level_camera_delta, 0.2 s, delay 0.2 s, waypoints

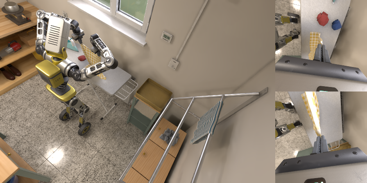R -198 996 1109, 10 98 15, 58 -18 79, 3. L -399 997 1255, 11 98 15, 58 -18 79, 3. Base. Camera 2195, 14 80 58, 98 -18 0

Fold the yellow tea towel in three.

R490441488500500500501 L487440482500500500501 B500500500
